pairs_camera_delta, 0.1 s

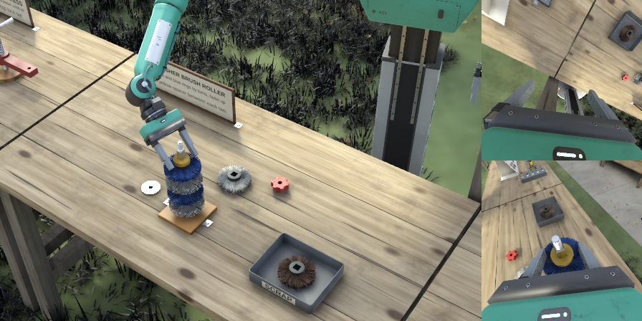R -154 -5 1933, 52 85 -4, -77 45 -45, 66. L 575 -129 1629, 3 73 68, -95 -20 26, 110. Camera 1518, -3 -73 -68

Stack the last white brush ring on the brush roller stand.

R: position x=-4 y=-4 z=+2 rotation rx=+0.0 ry=+0.0 rz=+0.0 | L: position x=+0 y=+0 z=+0 rotation rx=+0.0 ry=+0.0 rz=+0.0
